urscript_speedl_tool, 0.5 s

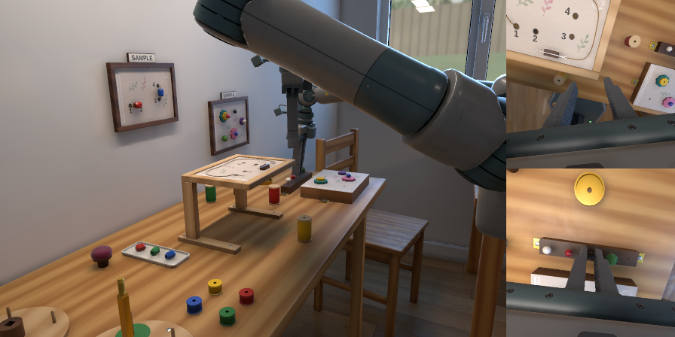R 139 330 1225, -9 99 5, 49 0 87, 14. L 93 167 907, 0 100 0, 11 0 99, 51. Base. Camera 380, -1 25 97, 100 3 0

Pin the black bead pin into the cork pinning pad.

speedl(in_tool([0.003, 0.003, -0.051, 0.00, 0.00, 0.00]), a=5) # right
rq_move(255) # right
speedl(in_tool([0.000, 0.000, 0.000, 0.00, 0.00, 0.00]), a=5) # left
rq_move(154) # left
set_base([0.000, 0.000, 0.000])
